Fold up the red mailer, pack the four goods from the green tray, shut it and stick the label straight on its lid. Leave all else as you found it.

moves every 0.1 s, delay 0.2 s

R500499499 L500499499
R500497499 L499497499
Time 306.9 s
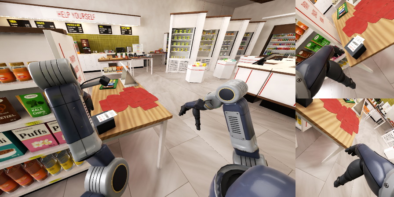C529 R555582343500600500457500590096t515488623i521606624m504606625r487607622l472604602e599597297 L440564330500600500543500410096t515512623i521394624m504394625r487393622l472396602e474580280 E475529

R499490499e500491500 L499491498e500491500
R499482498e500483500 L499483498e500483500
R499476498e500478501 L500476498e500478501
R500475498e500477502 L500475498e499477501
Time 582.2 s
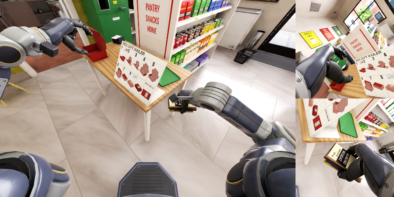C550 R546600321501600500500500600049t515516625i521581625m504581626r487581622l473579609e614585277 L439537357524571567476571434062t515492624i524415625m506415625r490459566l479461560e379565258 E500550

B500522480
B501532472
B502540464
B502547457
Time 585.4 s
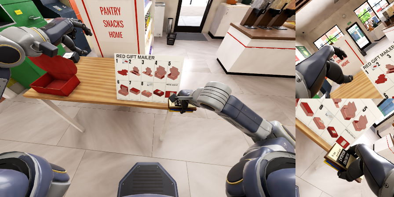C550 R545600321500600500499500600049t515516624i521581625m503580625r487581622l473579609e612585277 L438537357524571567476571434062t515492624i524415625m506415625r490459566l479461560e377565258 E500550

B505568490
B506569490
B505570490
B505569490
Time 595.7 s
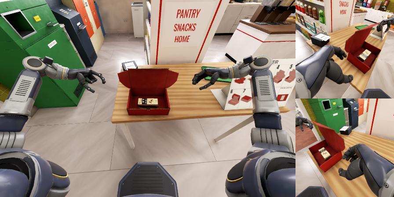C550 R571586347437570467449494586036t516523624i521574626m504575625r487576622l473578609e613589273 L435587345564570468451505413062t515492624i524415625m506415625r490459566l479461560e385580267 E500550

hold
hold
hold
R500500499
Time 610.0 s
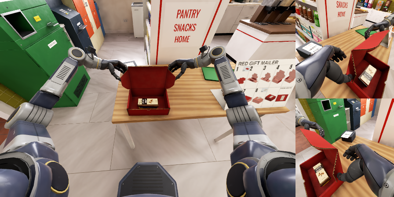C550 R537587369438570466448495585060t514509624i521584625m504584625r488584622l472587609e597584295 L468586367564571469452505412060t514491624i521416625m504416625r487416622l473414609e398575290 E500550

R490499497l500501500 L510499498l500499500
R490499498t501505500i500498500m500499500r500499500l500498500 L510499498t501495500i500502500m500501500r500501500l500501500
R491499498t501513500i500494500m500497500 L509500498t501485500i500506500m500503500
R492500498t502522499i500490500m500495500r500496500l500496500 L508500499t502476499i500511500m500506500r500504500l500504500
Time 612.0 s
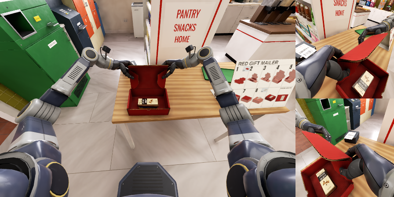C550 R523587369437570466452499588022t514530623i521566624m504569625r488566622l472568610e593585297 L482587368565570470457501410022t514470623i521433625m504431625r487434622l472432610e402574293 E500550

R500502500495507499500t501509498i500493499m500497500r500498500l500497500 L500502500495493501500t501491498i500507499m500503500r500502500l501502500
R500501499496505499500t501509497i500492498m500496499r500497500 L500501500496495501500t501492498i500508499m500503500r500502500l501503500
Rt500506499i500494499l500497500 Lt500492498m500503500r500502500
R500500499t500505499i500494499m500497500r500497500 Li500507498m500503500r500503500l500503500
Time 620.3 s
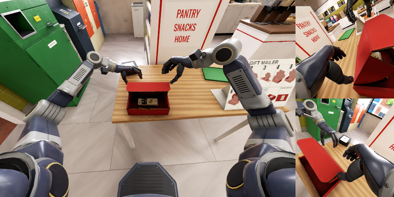C550 R526572347467594501453483587054t515512625i521582625m504581625r488582622l473584609e609571289 L484597368539592495413535467072t515497624i521410625m504410625r488409622l473408608e409577298 E500550

R481495492500508485500 L522515507509514507500t500504500i500497500
R481495493500508484500e475458523 L521517506508513506500i500497500m500497500r500497500l500497499
R481496493500507484500e471460521 L515525502506510505500
R480498492500507486500t500501500i500499500r500499500e467467519 L508532498504505503500
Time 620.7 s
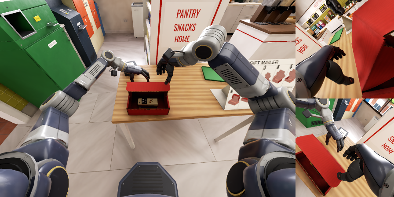C550 R519571344491599504462493592055t515512625i521582625m504582625r488583622l473584609e600554299 L494605372528596501404528492081t515502624i521405625m504406625r488405622l473404606e421574306 E500550

R478501492501506489500m500499500 L503530492502502501500
R476505493501504492500t500502500i500498500m500498500r500497500l500498500 L501521488
R475510495500502495500t500506499i500497500m500499500r500498500 L500512491
R475512495t500502500i500499500m500498500 L500503496
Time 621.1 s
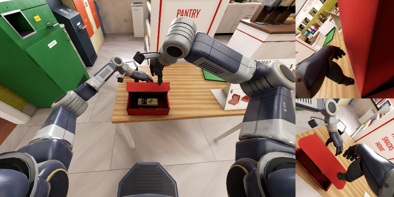C550 R510571341510599504470499595054t515512625i521581625m504582625r488582622l473584609e586543306 L497618371524597503403524501083t515502624i521404625m503404625r488404622l472403606e423580305 E500550

R485508497t500506500i500496500
Rt500498500i500501500
Rt500498500i500501500 Li501501500
hold
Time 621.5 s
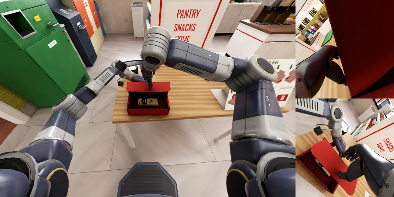C550 R502575340514599504472500596047t515517624i521578625m504580625r488580622l473582609e580543309 L497619369525597503403525500084t515502624i521403625m503404625r488404622l472403606e423581304 E500550

hold
hold
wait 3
R500505497t500499500m500501500
R500511495t500497500i500503500m500503500r500503500l500503500e503505500
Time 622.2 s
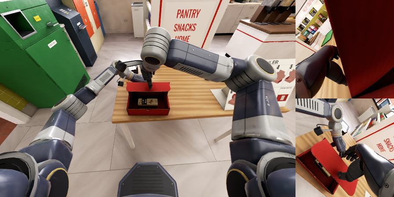C550 R503575340513599504471500596050t515514624i521580625m504579625r488580622l473582609e580543309 L497619369524597503403524500083t515502624i521404625m503404625r488404622l472403606e422581304 E500550

R500514494e503505500
R499514494t500496500i500504500m500504500r500504500l500504500e503505500
R499514494501500501500t500496500e502507500
R500514494503500501500r500501500l500501500 L499499498i501500501
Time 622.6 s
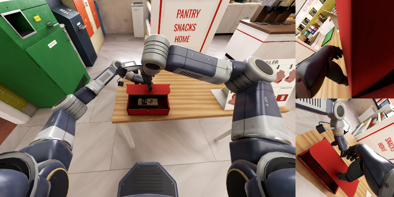C550 R502580338513599504471500596056t515511624i521582625m504582625r488583622l473585609e581545309 L497620369524597503403524500083t515502624i521404625m503404625r488404622l472403606e422581304 E500550

R501513494506500502500t501499500
R501513494510500503500i500499500r500498500l500497500
R501513495513500503500t501508500i500496500m500498500
R501512495515500504500t501517499i499492500m500496500r500496500l500496500 Li501502500
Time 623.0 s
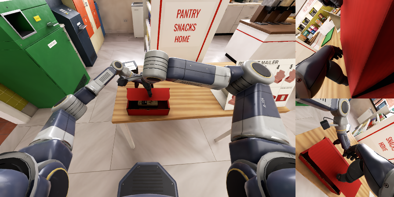C550 R502586336511599510471493596062t515507624i521584625m504584625r488584622l473587609e583548309 L497619369524597503403524500084t515502624i521403626m503404625r488404622l472403606e422581304 E500550

R502511496515500505500t501528496i499487499m500493499
R502509498514500505500t502530495i499486498m500492499r500495500l500496500
R502508499514500504500t501516498i500491499m500496500r500495500l500496500e503505498
R502508499513500503500t500507499i500490499m500494500r500490500l500491500 Li501501500e501497502
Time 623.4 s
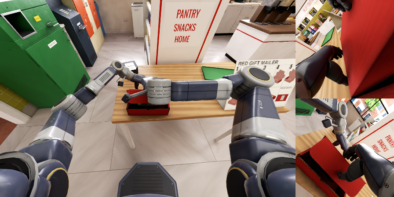C550 R503591335505595532473471592040t516522623i521576625m504579624r488580622l473582609e585553308 L497619370524597503403524500083t515502624i521404626m503404625r488404622l472403606e422581304 E500550

R502509499512500503500t499498501i500495500m500496501r500491500l500491500
R502511498510500503500t499497500i500499500m500499500r500496500l500496500
R502514497507500502500t500501500i500502500m500502500r500503500l500503500
R502515497504501501500t500504500i500502500r500506500l500506500
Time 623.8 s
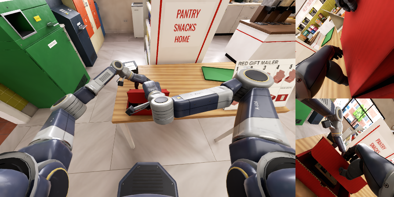C550 R503594335499587549474453584031t516525623i521570625m504572625r488570622l473573609e586555308 L497619370524597504403524500083t515502624i521405626m503404625r488404622l472403606e422580304 E500550

R501515496503501500500t500503500i500503500m500503500r500506500l500506500
R501515496i500501500m500502500l500503500 Li502500500
R501515497t499501499i500502500m500503500r500503500l500503500
R501514497t499499500i500503500m500503500r500503500l500503500
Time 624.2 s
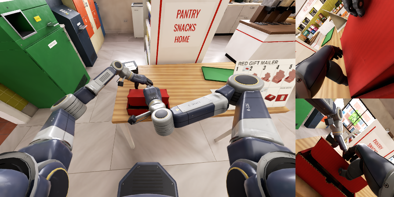C550 R503599333498584554475448582034t516525624i521573625m504575625r488576622l473578610e584559309 L497619370524597503403524500083t515502624i521405625m503404625r488404622l472403606e422580304 E500550

Rt499500499i500503500m500500499r500501500l500501500
R501503501i500503500m500499500l500499500
R501501501t499502499i500501500l500498500
Rt499503500
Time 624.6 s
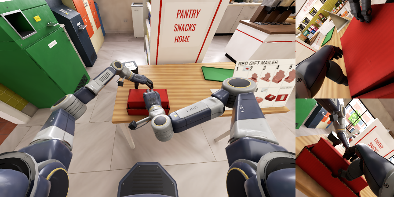C550 R503604331498584554475447581040t516522623i521577625m504578624r488579622l472581610e583562309 L497619370524597503403524500083t515502624i521404625m503404625r488404622l472403606e422580304 E500550

Ri500499500
Rt499498501i500502500m500503500r500503500l500503500
R504500499498500499500t498495501i500503500
R507499496496500498500t498493501m500503500l500503500
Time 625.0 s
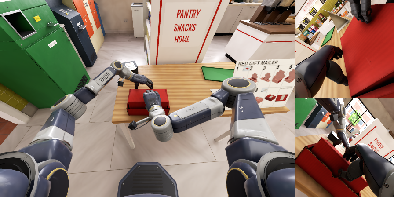C550 R503604331498584554475447581040t516522623i521577625m504577625r488579622l472579610e583562309 L497619370524597503403524500083t515502624i521404625m503404625r488404622l472403606e422580304 E500550

R508498495495501498500t498490501i500504501m500504501r500503500l500504500
R507498493494501498500t499493500r500502500l500503500e505494498 Li501500500
R506498492494500498500t500493500i500505500m500505500r500505500l500505500
R506499492494499498500i500503500r500503500l500503500
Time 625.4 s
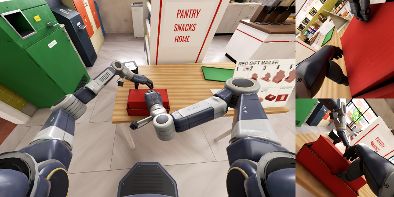C550 R505604329500588548475453585054t514513625i521583625m504582625r487582622l472585610e586560308 L497619369524597503403524500083t515502624i522404625m503404625r488404622l472403606e422580304 E500550

R505503493495500499500t501496500i500504500m500503500r500504500l500503499
R503508493497500499500i500501500r500502500 Li500500499
R501513494497500499500m500501500 Li499500500
R500515495i500497500l500503499
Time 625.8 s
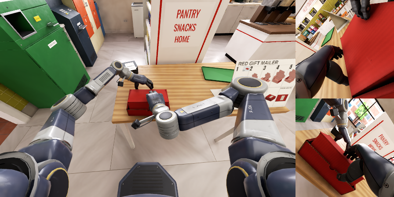C550 R508605326501591541474460588066t515507624i521590625m504587625r487587622l472588610e588561307 L497620369524597503403524500083t515502624i522404625m503404625r488404622l472403606e422580304 E500550

R500514495499500499500i500497500e497505501
R500514496499500499500i500496500m501499500e498504501
R500513497e499505500
R500511498499500500500i500496500
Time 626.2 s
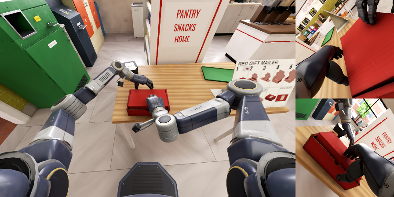C550 R508611324503592539473463589067t515507624i521589625m504588625r487587622l473587610e587563307 L497620369524597503403524500083t515502624i521404625m503404625r488404622l472403606e422580304 E500550

R500506498
R500502499
Ri500497501
Ri500496501
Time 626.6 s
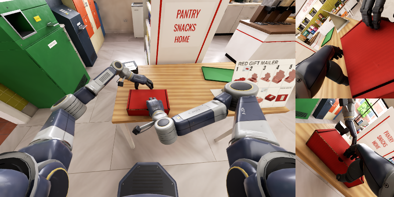C550 R508615324502592539473463589066t515507624i521588625m504587625r487587622l473588610e586565307 L497620369524597504403524500083t515502624i521404625m503404625r488404622l472403606e422580304 E500550

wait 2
R502492497 L499485505500497500500t500497500i500502500m501501500r500501500l500501500
R505481496 L498470509500494499500t500491501i500505501m501503500r500503500l500503501
R513471497i500500499e516483493 L498465505500489497500t501480501i500511501m500506500
R521467498i500502499e528476487 L497469498500485496500t500499500i500503500m500503500l500503502
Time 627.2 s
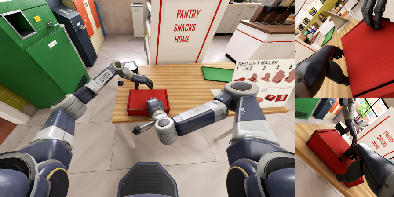C550 R508613324502592538473464589064t515507624i521585626m504587625r487587622l473588610e587564307 L497617370524597504403524499082t515502625i521405625m504404625r488404622l472404606e422579305 E500550

R527467500499498500500 L490474493500484496500t500499500i500501500r500504500
R530471503498496499500t500501500i500499500r500498500l500499500 L481478491500484496500t500491499i500505500m500505500r500506500l500504502e468499481
R530480510498491499500t500505500i500496500m500499500 L471483488500484496500t500502500i500499500m500501500e465501475
R529489515497487499500t500503500i500497500m500497500r500497500 L464487486500484495500t500492499i500505500m500504500r500505500l500503501e464505469
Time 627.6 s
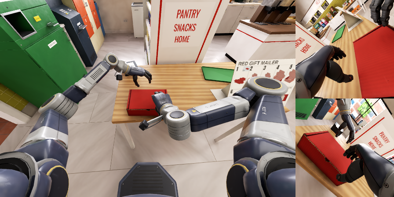C550 R516600323502593538472464589065t515507624i521586625m504587625r487587622l473588610e599555301 L494604371528596509407529479069t515493625i521411626m504409625r488407622l472407608e414577301 E500550

R530494518496484499500t500506500i500496500m500498500l499501499 L461490485500484495500t500505499i500500499m500503500r500502500
R529496519496482500500t501514499i500492500m500495500r500496500l499500499 L460490484499484496500t500496499i500500499m500501500r500503500l500503500
R528496520496483500500t500502500i500498500m500499500r500497500l499501498 L462490485499485496500t501485498i500507500m500506500r500503500l500503500
R527496520496484500500t500508499i500495500m500496500r500496500l499500498e509483468 L465491487500486496500t500498500i500502500m500501500r500506500l500505500e478501468
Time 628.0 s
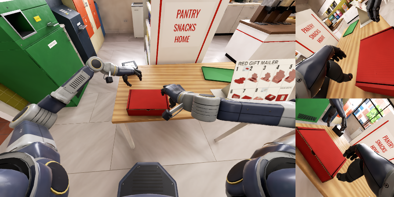C550 R531594330497595532452471583056t515512624i521581625m504584625r487584622l474583611e623546270 L477597365531593517419536454059t515488625i521415626m504413625r488413622l472412610e394579284 E500550

R526496519497485500500t499496500i500502500l499501499e506494479 L466491487500486497500t500491499i500508500m500505500r500504500e480499468
R525496519497485500500l499500499e505508489 L466491487499486497500t499508501i500501500m500504500e484500469
R526496519497485499500t500497500i500501500m500497500r500498500l500498500e505528499 L466490487499486497500t499503500i500504500m500505500r500503500l500503500e486502469
R526497519496483499500e502538507 L464490486500485496500m500504500e487501465
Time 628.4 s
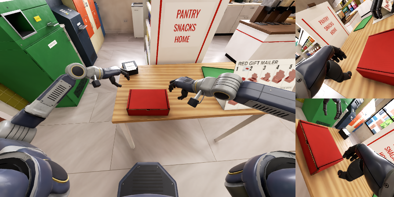C550 R542593339491596525434475571047t515517624i521578625m504580625r487580622l472583610e626542260 L462593360532592524433540437046t516480624i521420625m504417625r488419622l472417610e386580269 E500550

R523498515496484500500e498529512 L468491487500487497500
R511498507498491500500e499514507 L483495493
L496498498500498500500
L500500499
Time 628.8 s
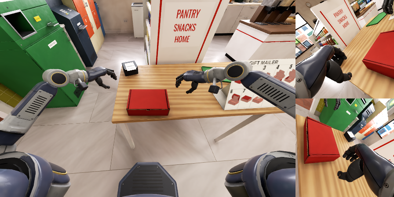C550 R552591346486598517420479556047t515516624i521578625m504578625r487579622l473581609e627553262 L447589355531590530449542425047t515484624i521422626m504422625r488421622l472420610e381579257 E500550

hold
Li500499500
Lt500505501i501493501m500497500r500504499
Lt500515501i502483501m500489501r500521490l502512498
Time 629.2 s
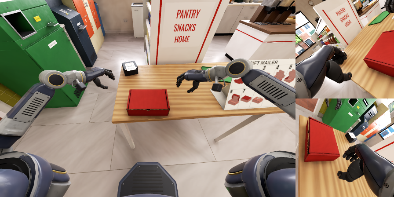C550 R552591346486598517419479555047t515516624i521578625m504578625r487579622l473581609e627554263 L447589355531590531449543425047t515484624i521423626m504422625r488421622l472420610e381580257 E500550

Lt500523500i502480500m501479501r502536470l505530487
Lt501522498i502483499m502476500r502533455l506539466
Lt501514497i501490498r502516460l503526457
Li501493498l502509466
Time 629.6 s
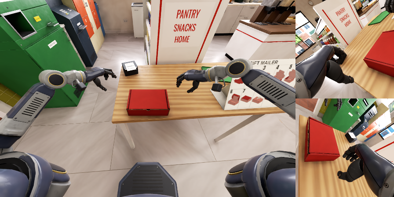C550 R552591346487598517419479555047t515516624i521578625m504578625r487579622l473581609e627554263 L447589355530590530449542425089t515506625i523401626m505402627r489457592l477451595e381580257 E500550

Lt500503499r500500492l501501486
Lr500500495l501500494
Lr500500498l500500498
Lr500500498l500500498
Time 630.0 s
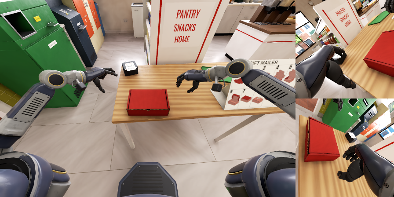C550 R552591346487598517419479555047t515516624i521578625m504578625r487579622l473581609e627554263 L447589355530590530449542425096t515512623i524394624m506394626r490461569l479461562e381580257 E500550

Lr500499499l500500499
hold
L501500501500499500500t500497501i500502501m500502499
L505501508501495500500
L509502513502492500500t500495502i500505501m500504500
L512502514503491500500t500493502i500504501m500501500r500500499
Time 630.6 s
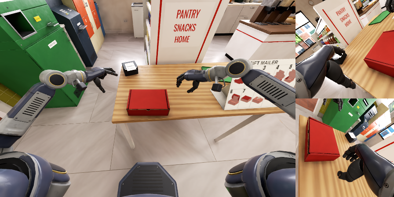C550 R552591346487598517419479555047t515516624i521578625m504578625r487579622l473581609e627554263 L448589357529590532452543423096t515511623i524395625m506396625r490460567l479461560e381579258 E500550

L511502514503490500500t500496501i500501500m500502500
L511502514503490501500t500495501i500502500m500502500
L511502513503490501500t500487502i499507502m500508501r500500498l500500498
L511502513503490500500t500497499i500505500m500505500r500500501l501500500
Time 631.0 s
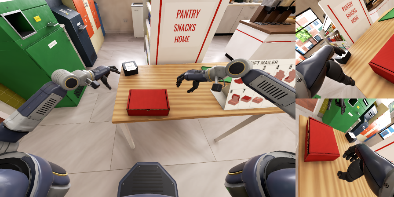C550 R552591346487598517419479555047t515516624i521578625m504578625r487579622l473581609e627554263 L453591364524589539463545419091t515505625i524399625m506398625r490460566l479461560e383579264 E500550

L510502514503490500500t500500499m500505500r500500501
L510502515504490501500t500503499m500504500r500500501l500500501
L510502515504490501500t500498499i500502499m500505500
L510502514503491500500i500504500m500505500
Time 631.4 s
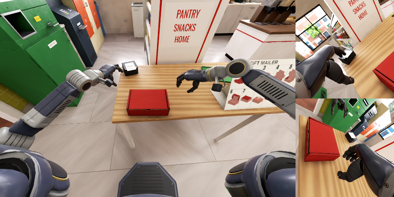C550 R552591346487598517419479555047t515516624i521578625m504578625r487579622l473581609e627554263 L457592371517587546475549417081t515501625i524405626m506405625r490460566l479461560e389584272 E500550

L510502514503491501500t500497500i500505500m500505500
L510502514503490501500t500495500i500505500m500504500e518508519
L511503514503490500500t500494500i500505500m500505500
L511503514503490501500t500496500i500505500m500504500
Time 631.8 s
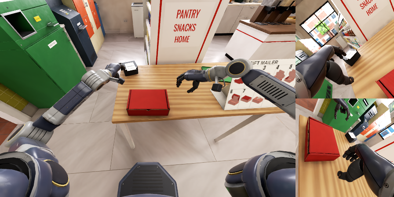C550 R552591346487598517419479555047t515516624i521578625m504578625r487579622l473581609e627554262 L461593378509585552487552416071t515497624i524410625m506412626r490460566l478461560e397589280 E500550

L510503514503490501500t500496500i500505500m500505500
L510502515503491501500t500495500i500505500m500504500
L511502515503491500500i500505500m500505500
L511502514503490500500t500496500i500505500m500504500
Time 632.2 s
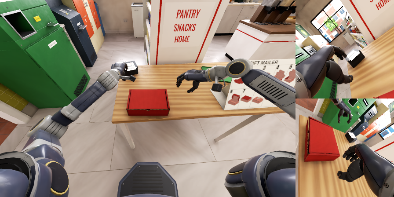C550 R552591346487598517419479555047t515516624i521578625m504578625r487579622l473581609e626554262 L466594385501583556499556417059t515491624i524416625m506417626r490460566l478461560e406592288 E500550

L510503514503490501500t500496500i500505500m500505500
L510502515503490501500t500496500i500505500m500504500
L510502515503490501500t500496500i500505500m500505500e522495517
L510502514503491501500t500496500i500505500m500504500e522494516
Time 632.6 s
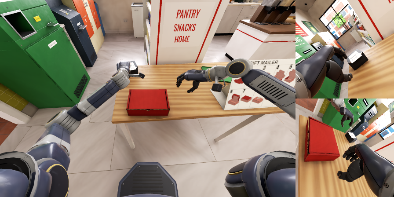C550 R552591346487598517419479555047t515516624i521578625m504578625r487579622l473581609e626554262 L470596392491581558511559420048t515485624i524422625m506423626r490460566l478461560e416593295 E500550

L510502514503491500500t500496500i500505500m500505500e524495514
L510502515503490500500t500496500i500504500m500504500e526494514
L508505516504491501500t500496500i500504500m500504500e526495512
L504511519504493501500t500496500e522496509
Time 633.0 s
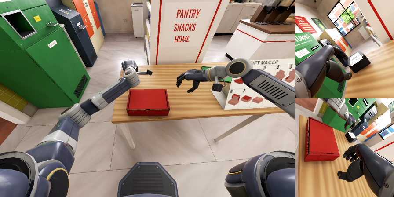C550 R552591346487598517419479555047t515516624i521578625m504578625r487579622l473581609e626554262 L474597399482578560522562425037t515481624i524429625m506428626r490460566l478461560e427590302 E500550

L498519522504495501500t500496500
L493527526504498501500t500496499i500502499m500503499
L491527524504500501500t500499500i500501500m500501500
L494515513t500496499i500502499m500502499
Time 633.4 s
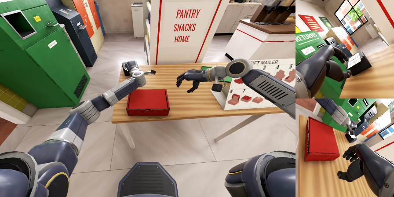C550 R552591346487598517419479555047t515516624i521578625m504578625r487579622l473581609e626554262 L474605409476574562526567430030t515476624i524432625m506431625r490460566l478461560e435590304 E500550

L498504502t500491498i500504499m500504498r500500497l501500498
Lt499500500i500499500m500499500r500499500l501500500
Lr500500501
Li500497501l500500501
